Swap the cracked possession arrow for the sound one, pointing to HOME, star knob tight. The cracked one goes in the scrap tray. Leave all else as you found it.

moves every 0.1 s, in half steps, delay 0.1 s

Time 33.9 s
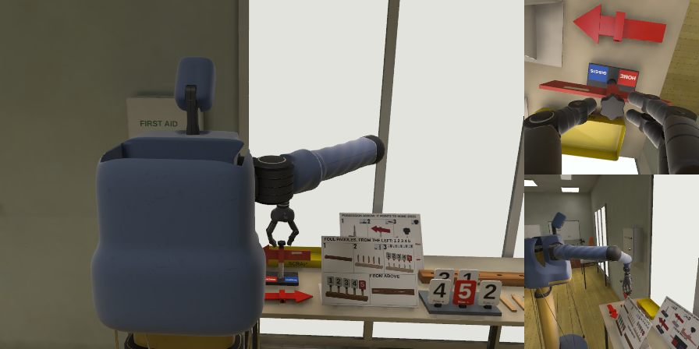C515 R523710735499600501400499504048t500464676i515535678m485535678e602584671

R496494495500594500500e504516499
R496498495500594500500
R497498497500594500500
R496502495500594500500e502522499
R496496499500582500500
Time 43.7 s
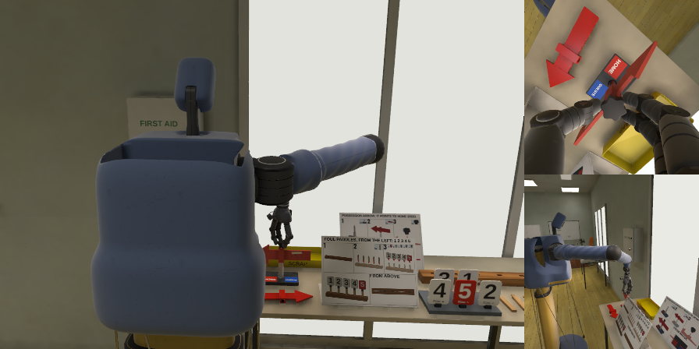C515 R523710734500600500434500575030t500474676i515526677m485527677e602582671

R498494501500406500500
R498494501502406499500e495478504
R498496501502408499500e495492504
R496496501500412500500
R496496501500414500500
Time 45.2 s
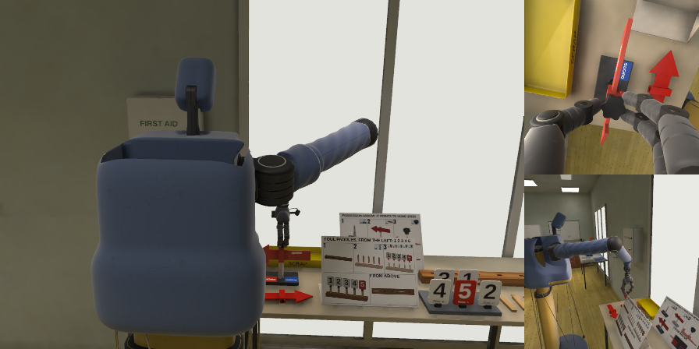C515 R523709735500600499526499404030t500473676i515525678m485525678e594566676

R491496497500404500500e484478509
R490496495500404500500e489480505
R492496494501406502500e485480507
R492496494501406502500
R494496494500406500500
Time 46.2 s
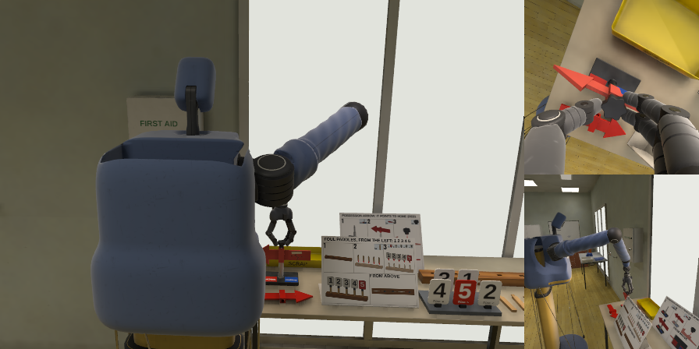C515 R522709734501600500586499551030t500474676i515526678m485526678e584551680

R496496495500450500500
hold
hold
Rt500511496
Rt500505499i500495499m500495499
Rt500499500i500501500m500501500e514522498
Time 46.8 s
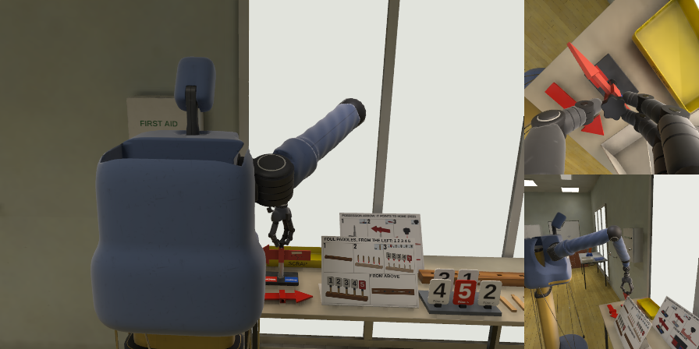C515 R522709734501600500573499569030t500474676i515526678m485527678e583549680

Rt500498500i500502500m500502500e520530496
R497498497498510501500t500497500i500502500m500502500e522536495
R496498499498542501500t500496500i500503500m500503500e536558489
R496498499500576500500t500493500i500506500m500506500
R497498499500590500500t500493500m500506499
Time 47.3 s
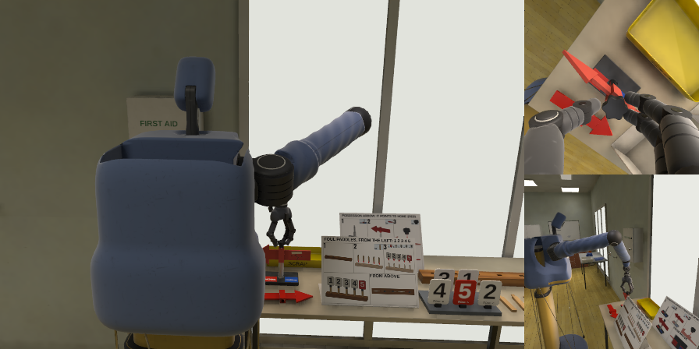C515 R522709734500600500590500543040t500469676i515531678m485531678e590560677

R496496501500594500500m500504499
R498498501500596500500m500501500
R500498500500594500500e511528496
R498498501502594499500
R498498501501594497500
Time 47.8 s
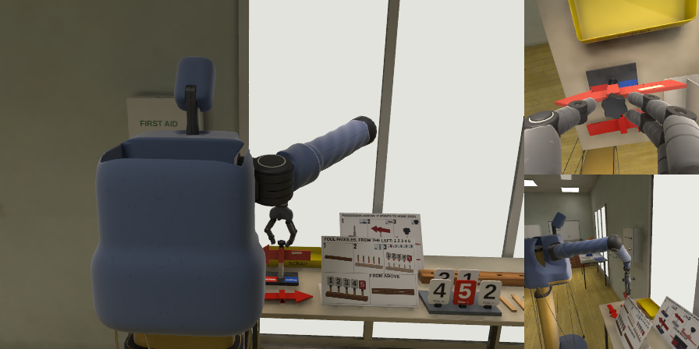C515 R522709735500600500593500463048t500464676i515535678m485535678e594566676

R500498500500594500500
R500496500500594500500e511526495
R500496500500594500500
R499498498500594500500e509524495
R501498497500594500500
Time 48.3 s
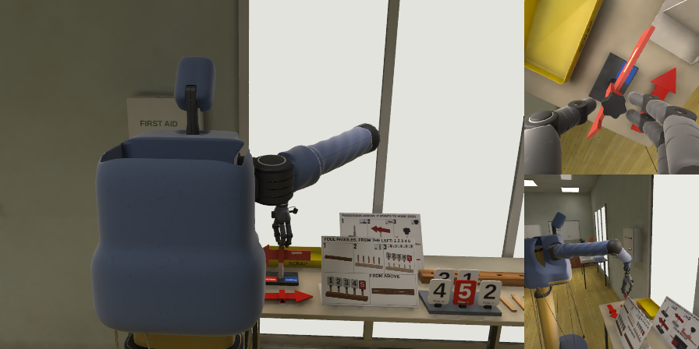C515 R523709735500600500518500402048t500464676i515535678m485535678e598574674

R501496497500594500500
R501498497500594500500e505524496
R499498498500592500500e500504500
R499496496500588500500
R499496496500588500500e505516496
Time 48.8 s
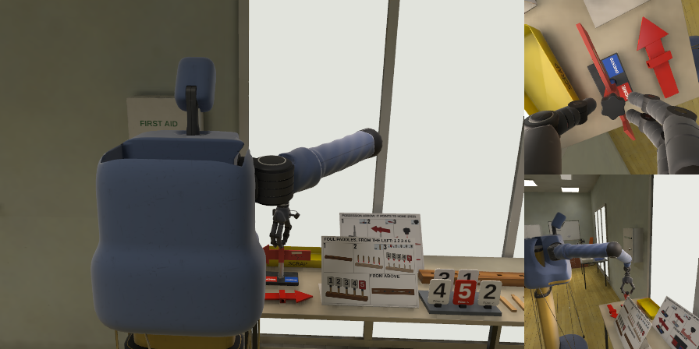C515 R523709735499600500435500424048t500464676i515535678m485535678e600578673

R501498496500592500500
R499496496500592500500
R498498494500594500500e503522497
R498498494500594500500
R497496497500594500500
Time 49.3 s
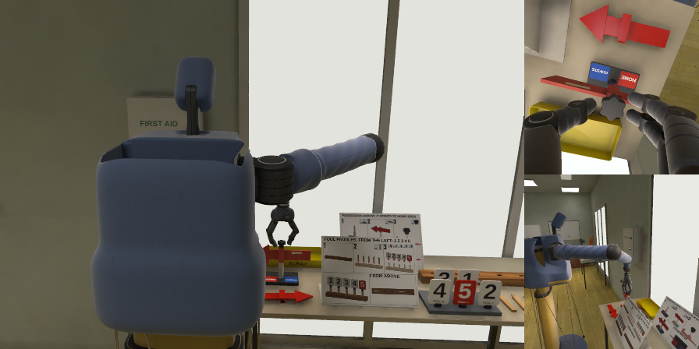C515 R524709735500600501400500504048t500464676i515535678m485535678e602583671

R497496497500594500500e503518497
R496498495500594500500
R496498495500594500500
R497498497500594500500e503518497
R497498497500594500500
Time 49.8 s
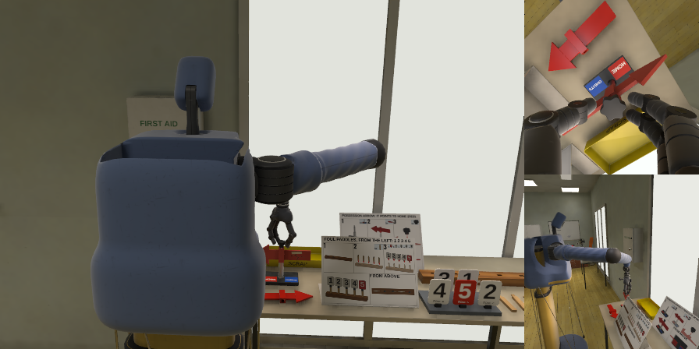C515 R523709734500600500435500576048t500464676i515535678m485535678e603587670

R495496497500582500500
R497496497500546500500
hold
hold
Rt500501501i500498500m500498500
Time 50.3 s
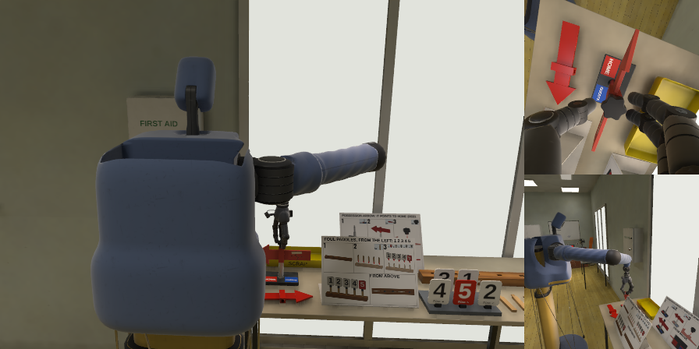C515 R523709734500600500478500597048t500464676i515535678m485535678e603590670

R497498499500498500500t500509501i500489500m500490500e497482505
Rt500511500i500487500m500488500e495474506
Rt500513500i500487500m500488500
R497496497t500503499i500498499m500498499
R497496497500492500500t500506497i500495497m500495497
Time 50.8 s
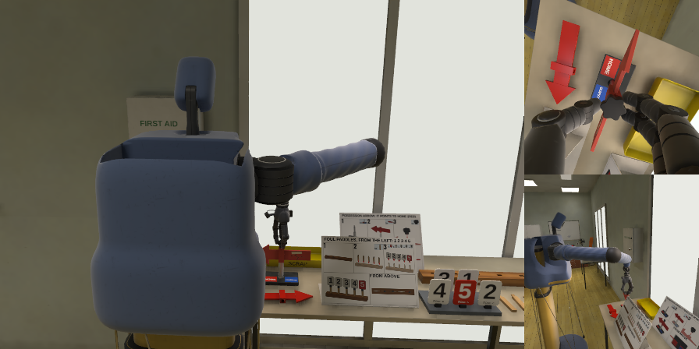C515 R523709734500600500477500597031t500473678i515526679m485527679e602587671

R499498496500458500500t500511495i500491496m500491496e495484504
R499496498500424500500t500513495i500489496m500489496
R498494501500410500500
R500494500500406500500i500489497m500489497e495482504
R498494501500406500500
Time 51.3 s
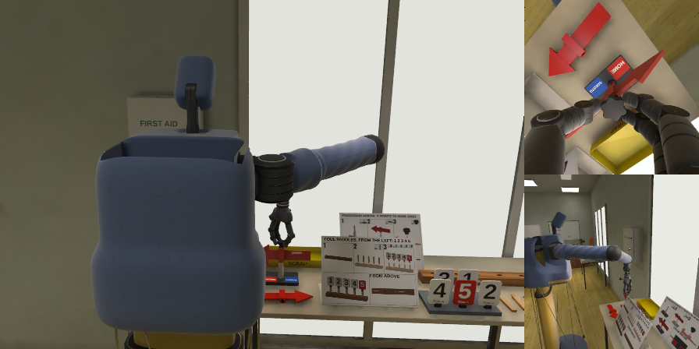C515 R524709734500600500422500562030t500474676i515526678m485526677e601582672

R498494501502406499500
R498494501502406499500t500513496i500490497m500490498e493484504
R498494501500410500500
R496494501500412500500e500500500
R496496501500410500500
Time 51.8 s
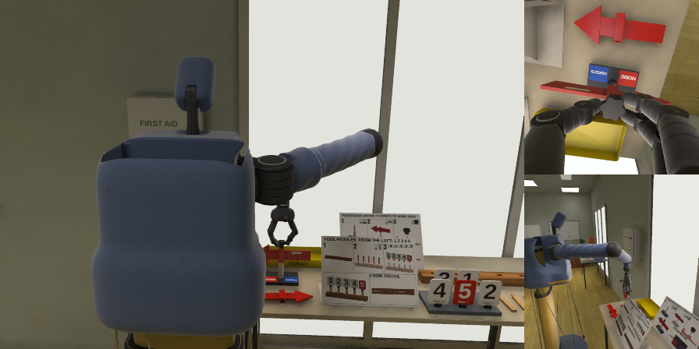C515 R524709735500600500402500478030t500473676i515525678m485525678e600578672

R496496501500406500500
R494494502500406500500e492482507
R494494502500406500500
R492496500502406499500e488478508
R492496500502406499500e488476508
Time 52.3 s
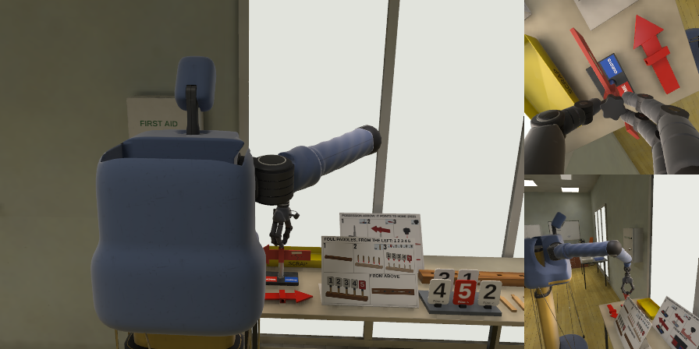C515 R523709735500600500457500410030t500473676i515525678m485525678e598573674

R492494500500404500500e488480508
R491496499500404500500e488482508
R491496499500406500500e486478509
R491496497500406500500
R491494497500406500500
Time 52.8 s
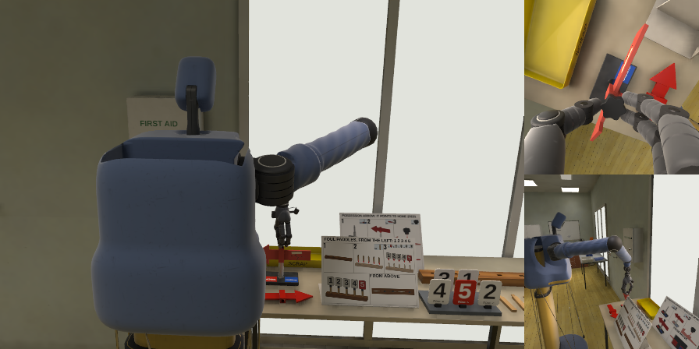C515 R523709735500600499545499411030t500474676i515525678m485525678e594566676

R492494496500404500500e489482505
R492496494501406502500e485478507
R492496494501406502500e483474507
R494496494502406499500
R494496494500404500500
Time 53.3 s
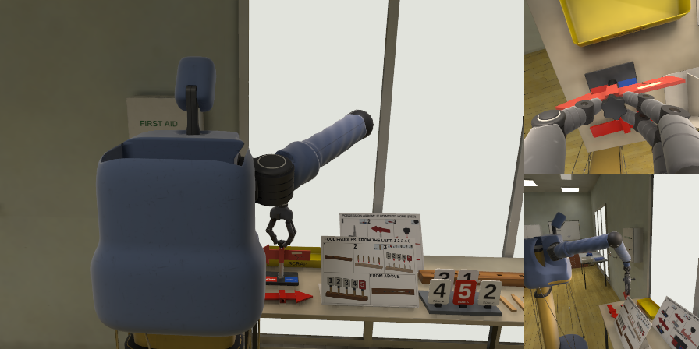C515 R522709735500600500596500473030t500474676i515526678m485526678e590560678

R494496494500406500500
R496496493501406502500e485476505
R496496495500406500500
R496496495500418500500
R496492495500454500500e503498497
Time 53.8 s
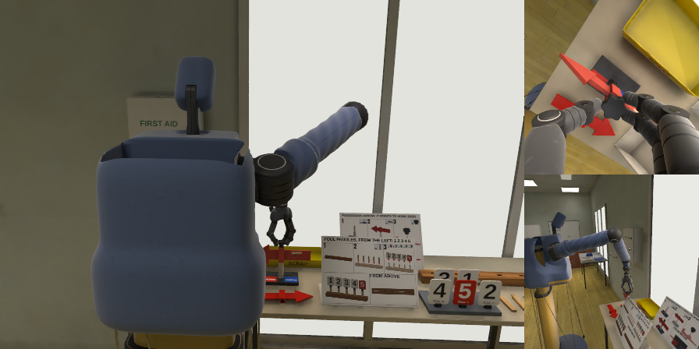C515 R522709734501600500577499564030t500474676i515526678m485526678e585551680

R497490497e515514493
R497490497e520522492
R497492497e515520495
R497494497e510514497
Re506508498
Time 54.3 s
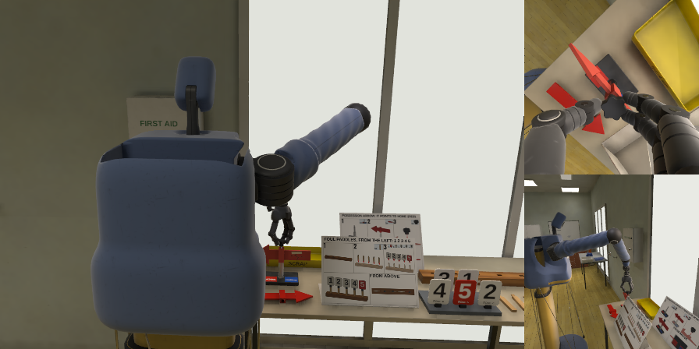C515 R522707734501600500573499568030t500474676i515526678m485526678e588554678

hold
hold
R497490497e506510498
R497484497e515514493
R497476497500502500500e520518490
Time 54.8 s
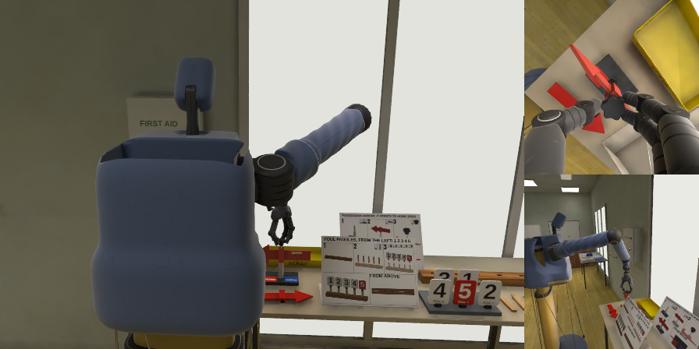C515 R522706734501600500573499568030t500474676i515526678m485526678e588554678

R498470494503506501500e521512485
R495468491507516502500t500511496m500489496e536518474
R491472484512528505500e548534466
R488488474519542507500e553538461
R482500470523552507500e555554460
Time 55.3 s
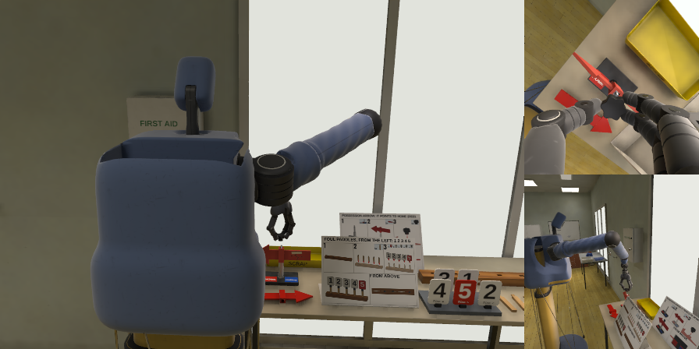C515 R521700731498600510586497551030t500474676i515526678m485525678e600560669

R479506465526558509500e551568463
R481508464526562511500
R479510467525564513500
R477510467522564516500
R478514469516564518500e506528498
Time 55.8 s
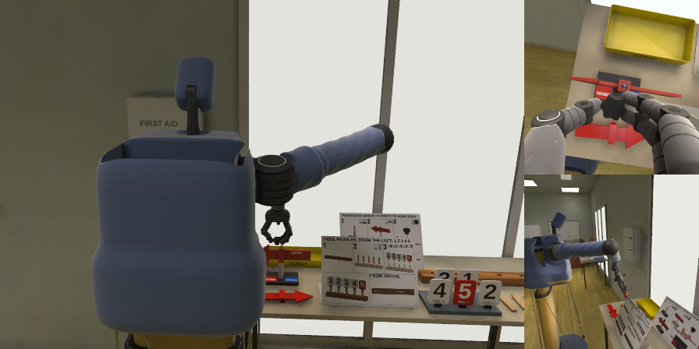C515 R516702723500594533600502493029t500474676i515526678m485525678e608573664

R478516471511564522500e499526504
R478516471510564524500e503532501
R480516475510562526500e503532501
R480518475506562527500
R478518477504564528500
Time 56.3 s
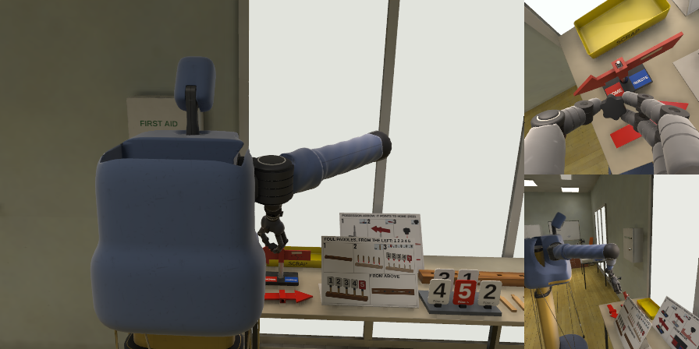C515 R511707717501591540578524443029t500474676i515526678m485525678e607579666

R480520481504562526500
R478522482504562526500e491530511
R478522482503562529500e492528509
R478524484501562529500e492528507
R481526485500562527500
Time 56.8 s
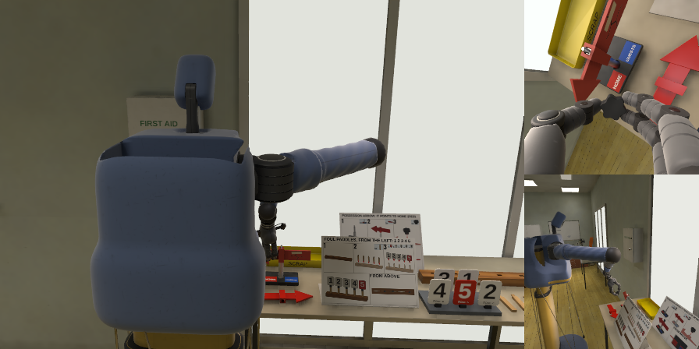C515 R506714712502591542523540411029t500474676i515526678m485525678e603587670

R480520489500562527500
R480528489498564528500
R479528492496564526500e489532512
R479528494494562527500e488526508
R479530494493562525500
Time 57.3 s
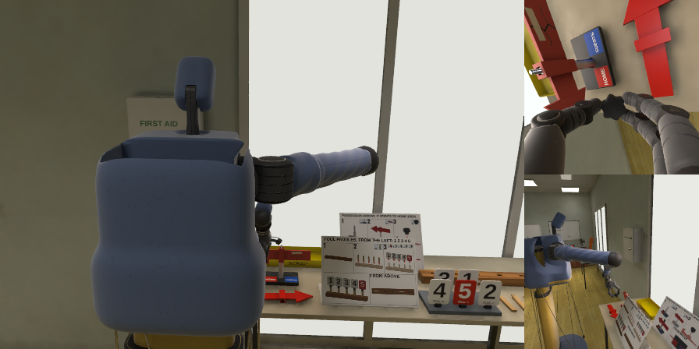C515 R500722710502592538458536417029t500474676i515526678m485525678e598595675

R482530497490564522500
R482528501488564521500
R480532502482564516500e472524519
R480534504477564513500e471520522
R479534506475562514500e477526513
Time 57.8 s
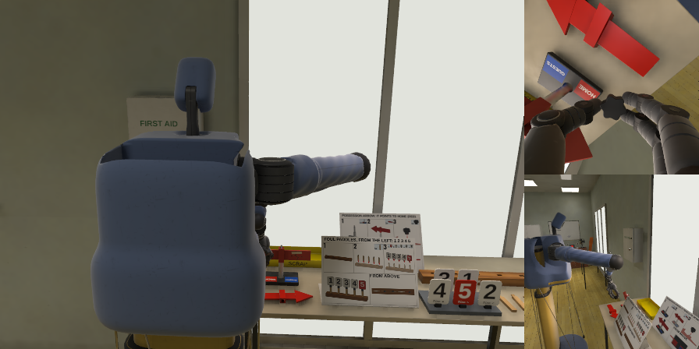C515 R495733710504598521409512461029t500474676i515526678m485525678e589604681

R483536505474560512500e485534507
R487538506478552511500e490536501
R490546503481540508500e493538498
R492548502489526505500e496540495
R494546502495514504500e496536495
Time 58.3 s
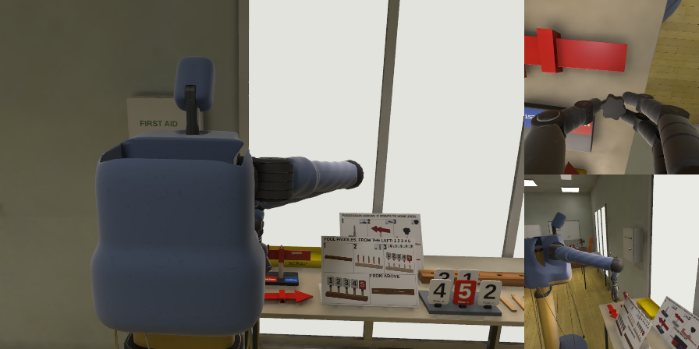C515 R492744711501600502400501501029t500474676i515526678m485525678e586612682

R497540497e496530495
R497526499e499518496
R497516497
R497506499
hold
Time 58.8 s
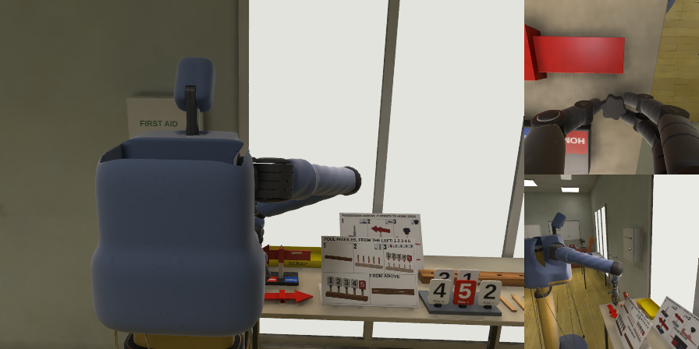C515 R492753711500600500400500505029t500474676i515526678m485525678e584618682

hold
R499498498500502500500
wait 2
Rt500509497i500492498m500493498
Rt500503499i500497499m500498499
Rt500499500i500501500m500501500
Rt500498500i500502500m500502500
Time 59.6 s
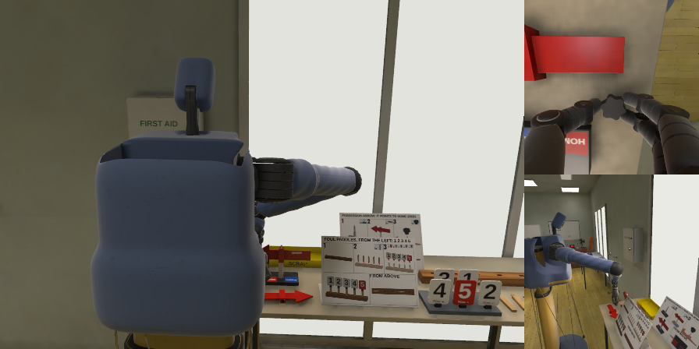C515 R492753711500600500400500506031t500473676i515526678m485526678e584619682

Rt500497500i500503500m500503500
Rt500496500i500504500m500504500
Rt500488500i500512500m500512500
Rt500482500i500518500m500518500
Rt500485500
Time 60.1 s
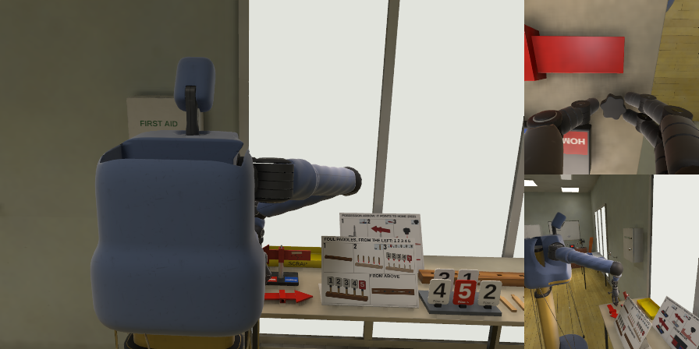C515 R492753711500600500400500506047t500464677i515534678m485534678e584619682

hold
hold
hold
R497496499
R497490499
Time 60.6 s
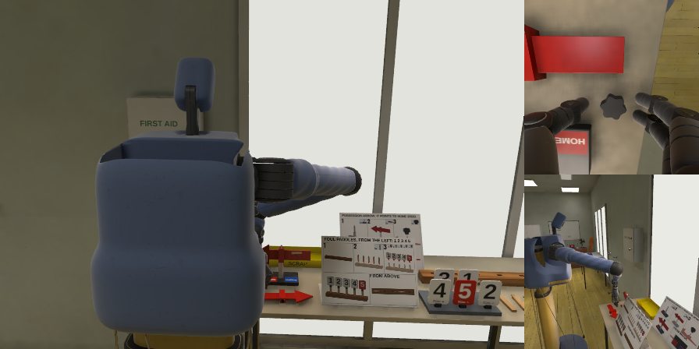C515 R492753711500600500400500506071t500452676i515546678m485546678e584619682

R497482499
R499470498
R501458497502502499500
R505454496508508500500
R511454496517516501500
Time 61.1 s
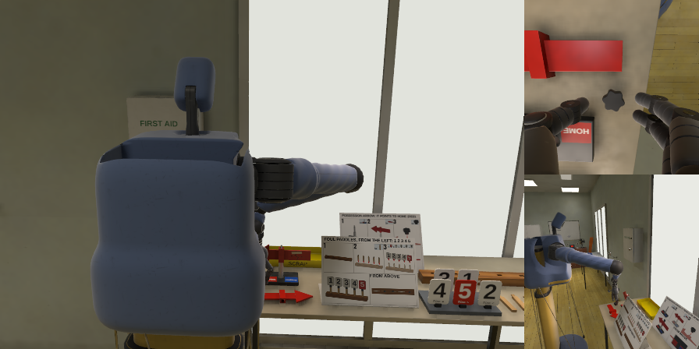C515 R492746711500600502400499507072t500452676i515546678m485546678e586615681

R524462495526526502500e551488461
R532472494535534506500e557496449
R536480495545542509500
R538484495548544512500
R538486495546540515500
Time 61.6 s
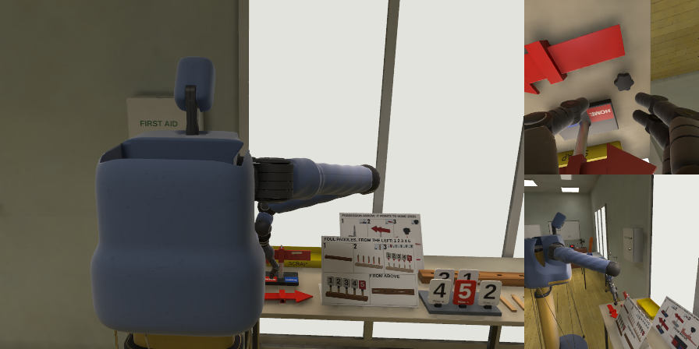C515 R502737711500593537409484539072t500452676i515546678m485546678e603615666

R534488494543536516500e572534407
R527490494536528514500e563532407
R519492494524518511500e553528414
R511494496518512509500e545528423
R508496498515510508500e539528429
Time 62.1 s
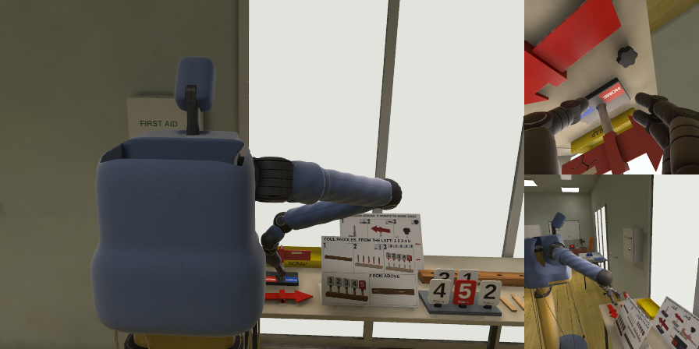C515 R509735711502580560424462552072t500452676i515546678m485546678e617624646

R508494500515510508500e534524433
R510494499517508507500e531516438
R508494498518508509500e523514451
R508492500516508510500e515518460
R508494500516508510500e508526466
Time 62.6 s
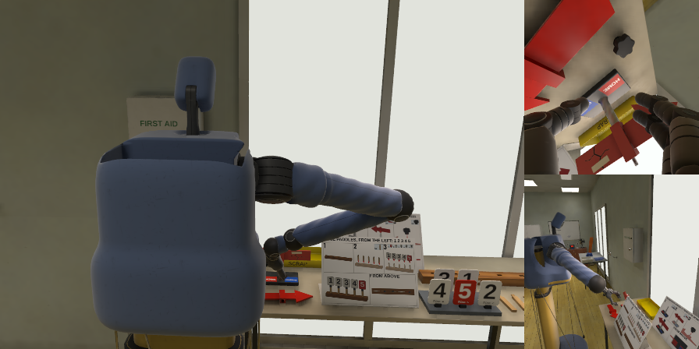C515 R512734711502572570432450554072t500452676i515547678m485546678e622630633

R511494501518508509500e502532472
R513494500519508509500e499538475
R513496500518508509500e495542476
R513498500518508509500e492546475
R513496500519508509500e490546476
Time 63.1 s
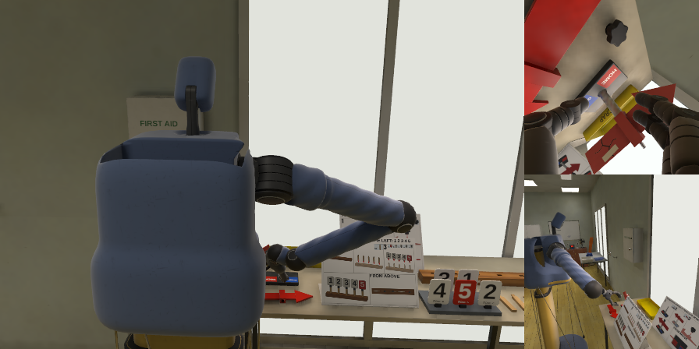C515 R516732711502562578442437551072t500452676i515547678m485546678e622639626

R514496498523510512500e489550472
R523494499532516522500
R533492498542520529500
R541490498549520535500
R543490497552518540500
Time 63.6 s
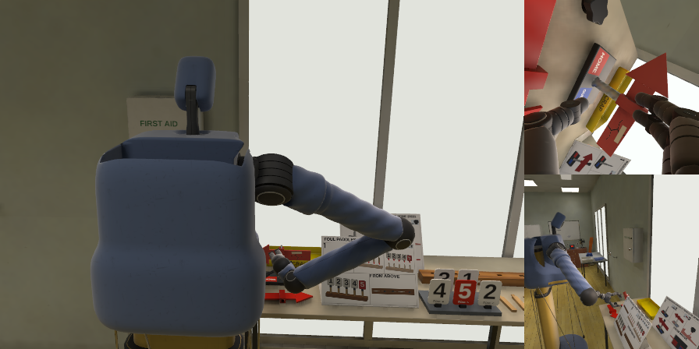C515 R522731711502541591464415539072t500452676i515547678m485546678e620650620

R539490503552514538500e481558464
R534490508546510534500e479560454
R528492515535506527500e482552455
R519494519525504520500e483542465
R508496520516504510500e487530477
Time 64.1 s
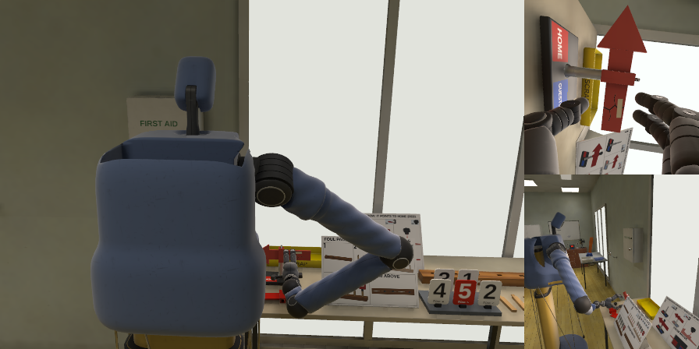C515 R533727715505503600499400503072t500452676i515547678m485546678e615666607

R503498516507502502500e493516485
R499498509e500506492
hold
hold
hold
R498498507
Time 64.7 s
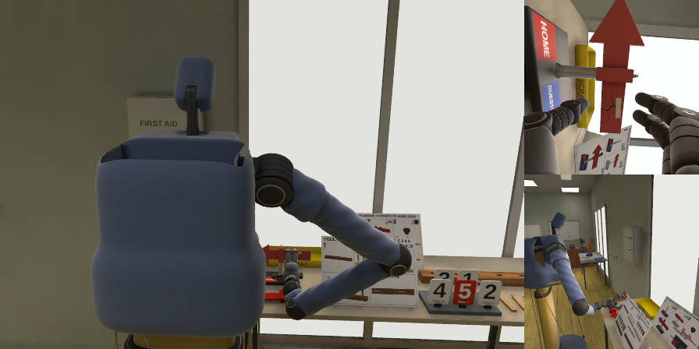C515 R533727718506500600500400500072t500452676i515547678m485546678e614668605

R498498520e498504494
R497496532e496510489
R498496540e495512489
R499496544e495510491
R500496540e496504499
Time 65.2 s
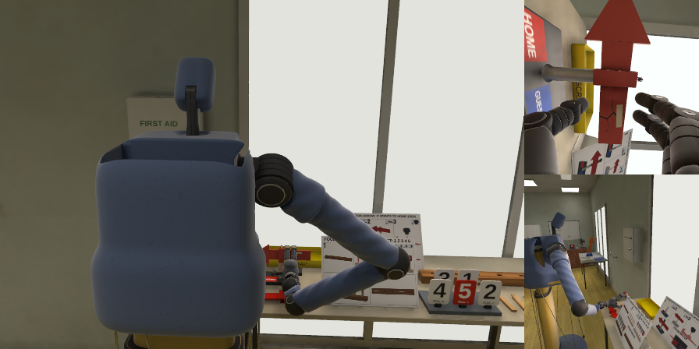C515 R533727726506500600500400500072t500452676i515547678m485546678e612671604

R500496527
R500496515
R499496504
hold
hold
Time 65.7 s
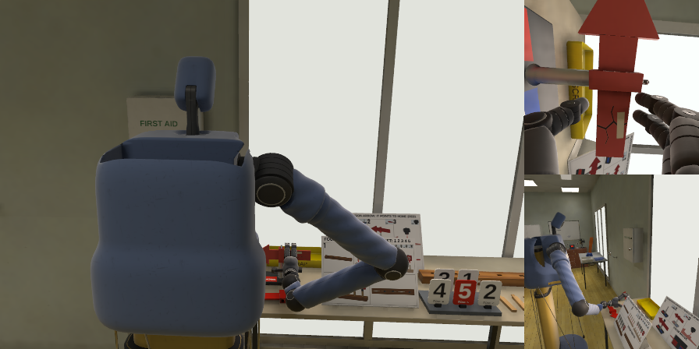C515 R534727732506500600500400500072t500452676i515547678m485546678e611672605

R497498499
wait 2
Rt500505500i500495500m500495500
hold
Rt500505500i500495500
Rt500505500i500495500m500495500
Rt500505500i500495500m500495500
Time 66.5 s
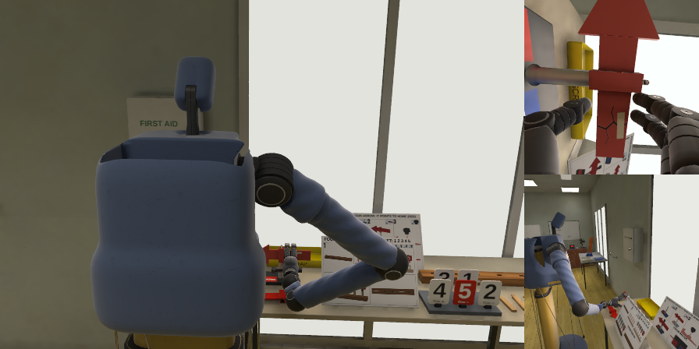C515 R534727732506500600500400500063t500457677i515542678m485542678e611672605

Rt500505500i500495500
Rt500505500i500495500m500495500
Rt500505500i500495500m500495500
Rt500505500i500499500
Rt500505500i500501500m500501500
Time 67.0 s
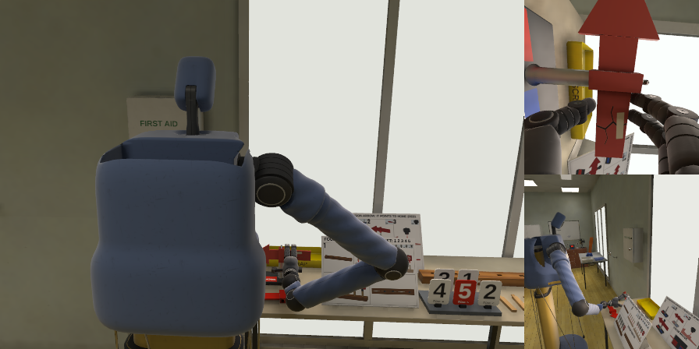C515 R534727732506500600500400500050t500464677i515536678m485536678e611672605

Rt500505500i500501500
Rt500505499i500494499m500495499
Rt500516495i500484497m500484497
Rt500526490i500475493m500475493
Rt500529488i500474492m500474492
Rt500530488i500474492m500474492
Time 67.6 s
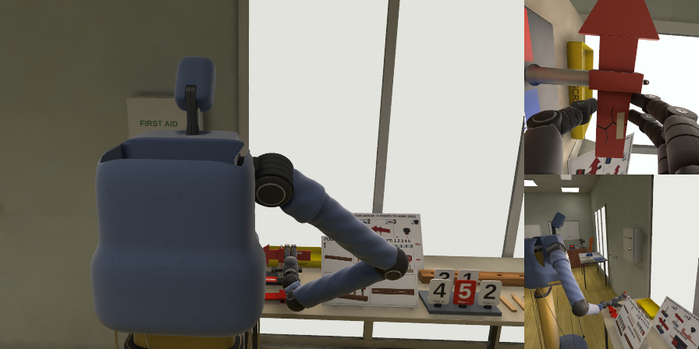C515 R534727732506500600500400500044t500468676i515535678m485535678e611672605

Rm500474493
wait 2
R497492497
R497486497
R497476499
R497466499
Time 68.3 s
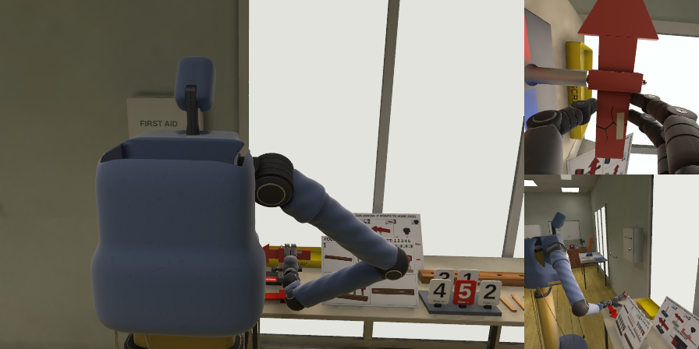C515 R533725732506500600500400500044t500469676i515535678m485534678e612671604

R499456496
R499450496
R497448499e518474503
R497444499e518472505
R497438499e521470500
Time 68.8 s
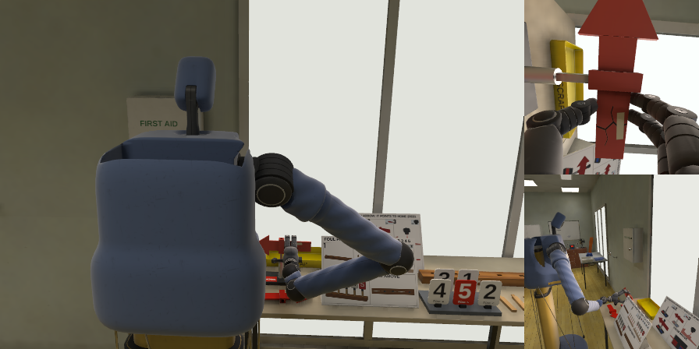C515 R534712732506500600499400500044t500469676i515535678m485534678e616665604

R497434499e522468497
R501434502498500501500e522466497
R502440508494500502500e525458501
R506460521484498503500
R513482534473498502500
